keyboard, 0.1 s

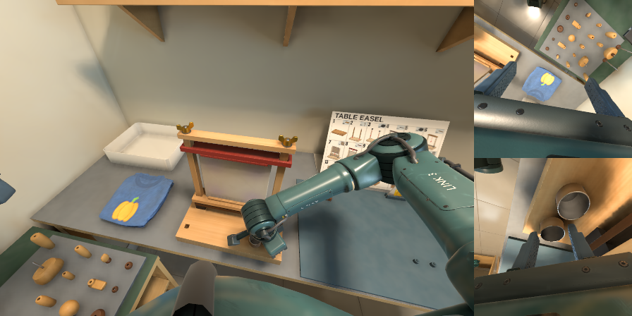R 106 550 241, 29 94 15, -46 0 89, 47. L -341 169 122, 0 100 0, -99 0 -17, 110. Base. Camera 609, 0 66 75, 100 0 0

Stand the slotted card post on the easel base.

R> a1 r5
